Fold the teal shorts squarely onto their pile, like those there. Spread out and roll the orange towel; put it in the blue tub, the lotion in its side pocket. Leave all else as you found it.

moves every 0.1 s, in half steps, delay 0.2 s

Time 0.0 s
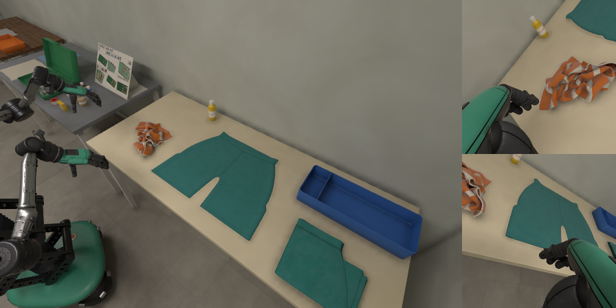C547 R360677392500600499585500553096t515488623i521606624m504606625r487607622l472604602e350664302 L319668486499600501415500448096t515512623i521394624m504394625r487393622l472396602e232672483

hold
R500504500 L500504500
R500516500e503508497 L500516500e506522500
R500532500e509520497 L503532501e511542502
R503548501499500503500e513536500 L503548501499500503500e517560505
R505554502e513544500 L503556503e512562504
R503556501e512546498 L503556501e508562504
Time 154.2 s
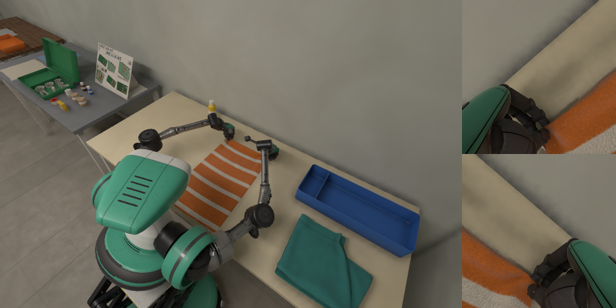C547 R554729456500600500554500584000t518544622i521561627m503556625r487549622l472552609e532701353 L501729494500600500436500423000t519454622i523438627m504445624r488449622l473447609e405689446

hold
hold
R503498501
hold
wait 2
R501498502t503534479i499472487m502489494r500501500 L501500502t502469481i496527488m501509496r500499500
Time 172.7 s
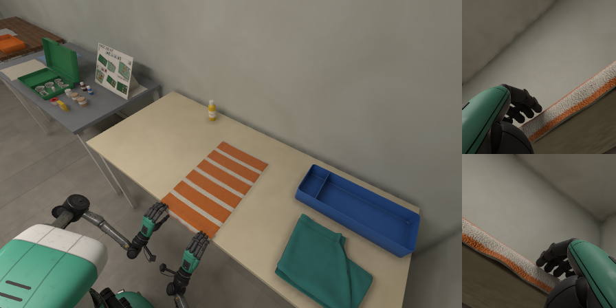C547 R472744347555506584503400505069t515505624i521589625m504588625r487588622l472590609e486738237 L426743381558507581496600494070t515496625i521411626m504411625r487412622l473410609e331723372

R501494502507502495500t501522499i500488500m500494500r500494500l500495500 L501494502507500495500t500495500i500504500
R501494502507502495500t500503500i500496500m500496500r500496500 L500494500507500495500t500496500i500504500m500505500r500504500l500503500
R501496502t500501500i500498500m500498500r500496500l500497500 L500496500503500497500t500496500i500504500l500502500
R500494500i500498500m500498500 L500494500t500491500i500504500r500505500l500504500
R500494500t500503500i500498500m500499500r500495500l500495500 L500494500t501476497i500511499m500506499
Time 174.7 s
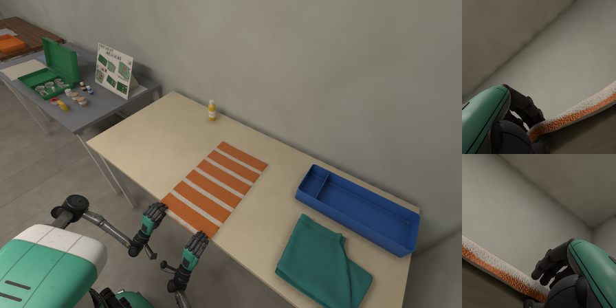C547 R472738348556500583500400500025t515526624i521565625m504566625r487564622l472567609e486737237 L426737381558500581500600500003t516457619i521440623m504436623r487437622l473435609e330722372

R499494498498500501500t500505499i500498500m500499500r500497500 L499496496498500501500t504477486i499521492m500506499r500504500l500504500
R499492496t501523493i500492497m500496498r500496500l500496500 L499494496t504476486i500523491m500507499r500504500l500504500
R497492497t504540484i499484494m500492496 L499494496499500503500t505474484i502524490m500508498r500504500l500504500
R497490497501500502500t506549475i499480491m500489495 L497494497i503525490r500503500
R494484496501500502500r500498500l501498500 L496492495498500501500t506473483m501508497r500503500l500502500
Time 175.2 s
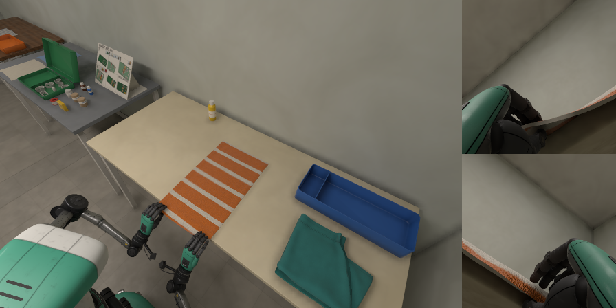C547 R472738347556502583500400502018t516525625i521557623m504560624r487559622l472561609e487736237 L426736381558501581499600499000t515453619i517440625m504441623r487442622l473440609e329722372

R496496495t505534480i500484493m501494498r500498500l501498500 L496494495t506472483i502526489m501508497l500502500
R499498496498500501500r500497500l500497500 L497496499498500501500m501509497r500502500l500502500
R499498498498500501500t504533481i497481492m501493498 L497496499t505471482i501526488r500502500l500502500
R499496498i492485493m500491497r500497500l500497500 Lt504471482i499527488m500509496r500502500l500502500
R499498498i494482492m500490497 Lt504470481i498527488r500502500l500502500
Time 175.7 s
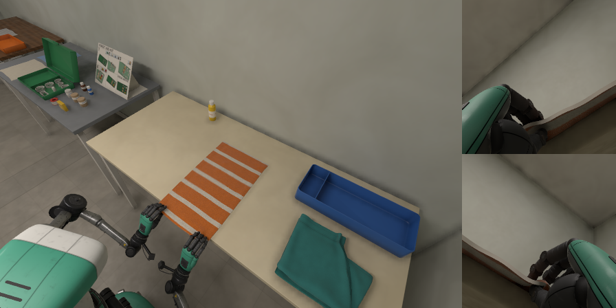C547 R471736347556503583502400502000t516546619i528553623m505556623r487556622l472558609e488736236 L425734380558503581498600498000t517453620i521441625m504444624r487445622l472444609e327721372

Rt507528482i499480491r500498500l500498500
Rt506529482m501489496r500498500l500498500 Li498528487m501509496l500501500
Rt506530481i497479490 Lr500501500l500501500
Rm501489496 Lt503469480
Rt507530481r500499499l500499500 Li496528487r500501500l500501500
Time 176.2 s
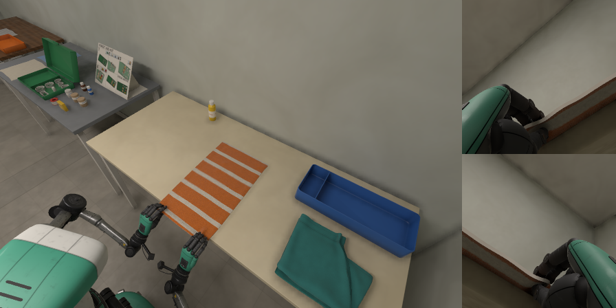C547 R471735347556503583502400503000t514547620i520555624m504556624r487552622l472554609e488736236 L425734380558503581498600498000t518452620i523441626m504446623r487448622l472446609e327721372

Rm501488495
R502498499498500501500t507531480i499478489r500499500 L500498500499500503500i496529487m501508496r500501500l500501500
R503492501489500506500 L500492500490500508500
R503486501481500513500m500488495 L501486502481500513500t503468479m500509496
R501482502476500517500 L501482502476500517500i497529486r500501500l500501500e479474506
R501484502475500518500l500499500 L499482503476500517500e481472507
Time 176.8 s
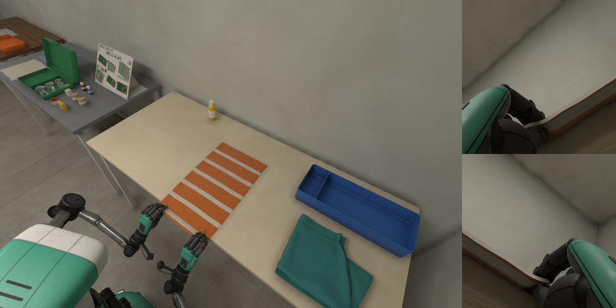C547 R471734347555511583506401509000t514547620i521555624m504556624r487551622l472553609e489734235 L425733380558511581493599491000t518453621i522441627m504446624r487449622l472448609e325719373

R503482501476500515500r500499500 L501482502476500517500i497530486r500501500
R503484501476498515500t507531480 L501484502475500518500t504467479
R503482501475500518500 L501482502475500518500m502508496
R501484502475500518500 L501482502476500517500
R501482504476500515500e513476506 L501482504476500517500
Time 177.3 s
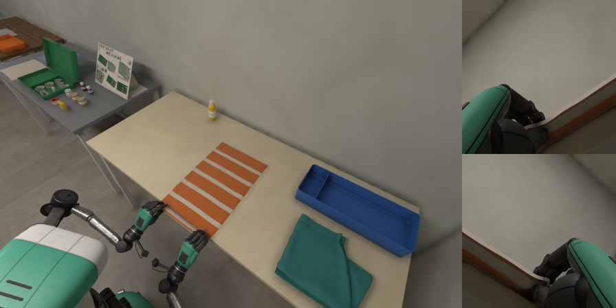C547 R472732347551537577520407531000t514548620i521555625m503556624r487550622l472552609e491730232 L426730380554537576478593470000t518453621i522441627m503447624r487450622l472448609e321713374

R503484503476500515500e514476508 L501484504476500517500t503467478
R503486503475500518500e512480510 L501484504476500517500
R504490505475500518500e511484513 L504490505476500517500
R505488507476500515500 L505490507476500517500
R505490507478500515500 L505490507476500517500
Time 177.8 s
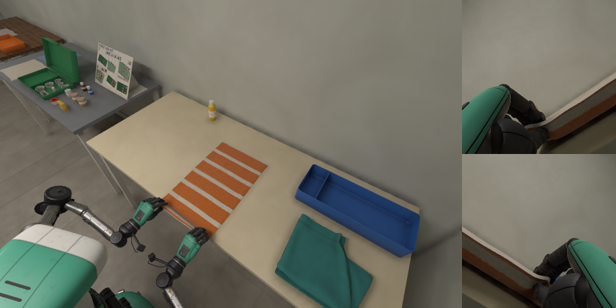C547 R472729348544560567533420550000t514548620i521556625m503556625r487550622l472552609e494725235 L426728381547559565465580452000t518452621i522441627m505447624r487450622l472448609e319707375

R506490504478500515500 L505490507478500516500
R506490506476500515500 L505488507478500516500
R505490507476500515500m501487494 L505490507478500516500
R505492507476500517500i498476488 L505490509476500517500
R506492506478500516500 L505490509476500517500e509474507
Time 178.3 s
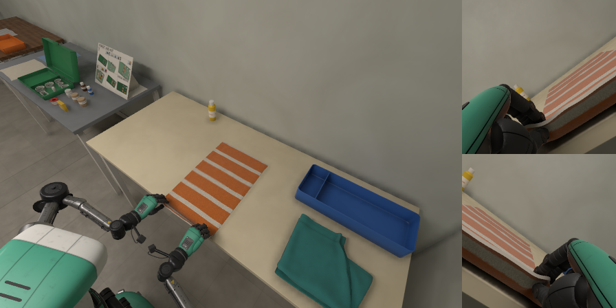C547 R473728350535578553543437565000t514549620i521556625m503556625r487550622l472552609e496722240 L427726382537577552455563437000t518452621i522442627m505447624r487450622l472448609e319702376

R506490506478500515500 L505490509478500516500e511474507
R506492506476500515500t507530481 L505490509478500516500e511478507
R505490509476500515500r500499500 L505492509478500515500e510482505
R507492508478500515500m503487494l500499500 L505492509478500515500
R505492509478500515500 L505492509478500516500
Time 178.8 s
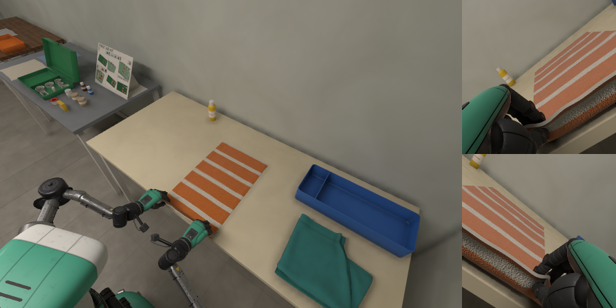C547 R474727351523591535550458576000t514550620i522557626m502556625r487550622l472552609e497719248 L428725384525591534447542427000t518452621i522442627m505447624r487450622l472448609e322697377

R507496508476500517500e503482533 L505494509476500517500
R507498508476500517500 L506498511476498517500
R508498510476500515500 L507500512476498517500
R508498510476500515500 L508500510476500517500
R508500510476500515500 L506500511476500517500
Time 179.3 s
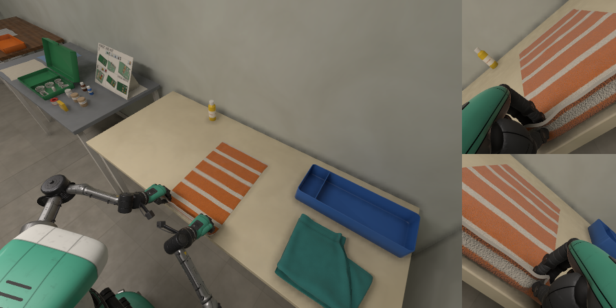C547 R475726353510598515554482582000t515550620i523557626m504556625r487549622l472551609e497715256 L429725385510598514443518420000t518452621i522442627m505447624r487450622l472448609e328694379

R508500510476500515500 L506500511476500517500
R508500510476500515500 L507500512478500516500
R508500510476500517500 L507500512478500516500e533488503
R507502508476500517500 L506502511476500517500e535488502
R508500510476500515500 L508502510476500517500
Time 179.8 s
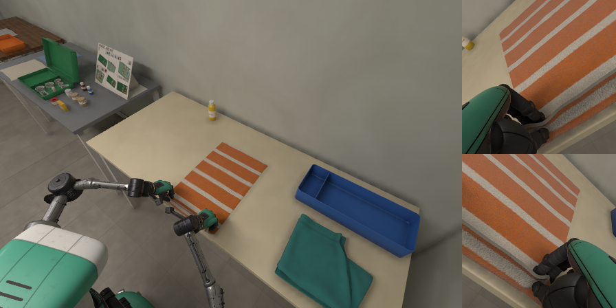C547 R477727355495600493555509583000t515551620i523557626m504556625r487549622l472551609e495713266 L431725387495600493442492419000t518452621i522442627m505447624r487450622l472448609e335692380

R506502511476500515500 L508502510476500517500
R506502511476500515500e492474531 L506502511478500516500
R507504508478500515500e496464525 L506504511478500516500
R506502506478500515500e497462522 L505504509480500516500
R506506506478500515500e496466523 L505506507480500516500
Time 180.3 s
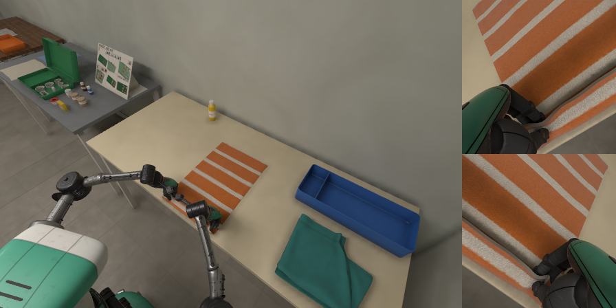C547 R478727356481594472552534579000t515551620i523557626m504556625r487549622l472551609e493707275 L432726389481594472445466424000t518452621i522442627m505447623r487450622l472448609e344691380

R505506507478500515500e494466524 L505508507478500516500
R505506509480500514500e490466525 L505506509478500516500
R506506506480500514500e486468526 L503506508480500516500
R506506506480500514500e483470530 L503506508480500516500
R504506505480500514500e481478530 L502508506481500513500
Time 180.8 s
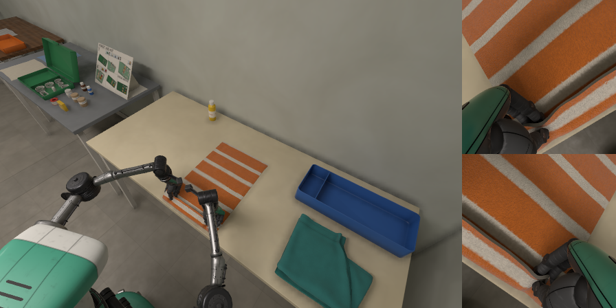C547 R479729358469583454546555570000t515551619i523557626m504556625r487549622l472551609e491698281 L433727390468583455451445433000t518452621i522442627m505447623r487450622l472448609e355690379

R503504503486500509500 L504506505488500509500
hold
hold
R499498498
L497498499
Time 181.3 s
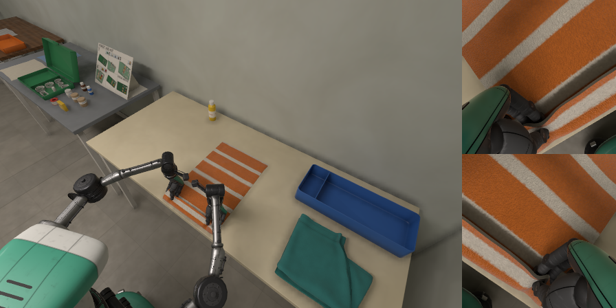C547 R479729358464576446542565564000t515551619i523557626m504556625r487549622l472551609e488695286 L433728391462576448455435438000t518452621i522442627m505447623r487450622l472448609e360690378

L498500501
R503502503 L501500504
R504502505499500498500 L502502506500498500500
R505502507 L503502508
R505502507501500497500t505527482 L501502508
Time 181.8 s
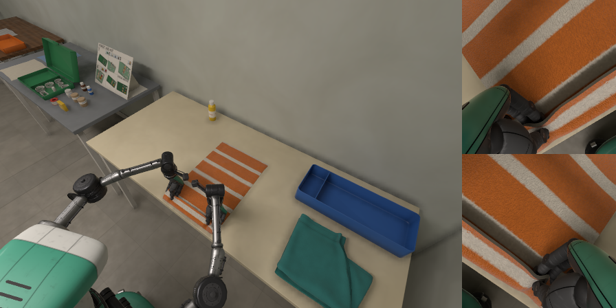C547 R480730359464576446542565564000t515551619i523557626m504556625r487549622l472551609e488695286 L434728391463577448455436438000t518452621i522442627m505447623r487450622l472448609e361690377

Rt504520488i497479491m500489495r500502500l500502500 Lt502474485i497524489m500506497r500499500l500499500
R502498499t501502499i498490496m500495498r500505500l500505500 L500498500502500499500t499493497i498512495m500501500r500495500l500495500
R499496496502500499500t500486504i498500499m500502500r501508500l500508500 L499496498t497510502i498501498m500495501r500492500l500491500
R499494496t500485505m501501500 L497494499502500499500t496511503m500496502r500494500l500494500
R499494496502500499500t500480505i498502499m501506500r500508500l500507500 L497494497502500499500t496517503i499499498m500491502r500493500l500493500
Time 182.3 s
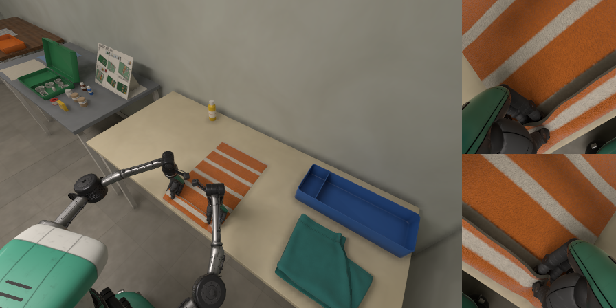C547 R480730360465577447543563564000t515549620i522560626m503556625r487554622l472556609e487695287 L434728392463577448455436437000t518454622i522440627m504447624r487446622l472444609e361690377

R499494498501500497500t500486503i499501499m501504500r500504500l500504500 L497494497502500499500t496511502i499499499m500495501r500497500l500497500
R497496497t500493500i500505500m500506500r500506500l500506500 L499496496502500499500t499507500i500495500m500494500r500494500l500494500
R497496497502500499500t500500499i501502500m500502500r500502500l500503500 L499496498502500499500t500501500i500497501m500499500r500497500l500497500
R497496497t500499499i501505500m500504500r500505500l501505500 L499496496502500499500t501502500i501495501m500496500r500494500l500495500
R499496498502500499500t500499500i500503500m500502500r500503500l501503500 L499494498501500497500t501501500i500498501m500498500r500498500l500498500
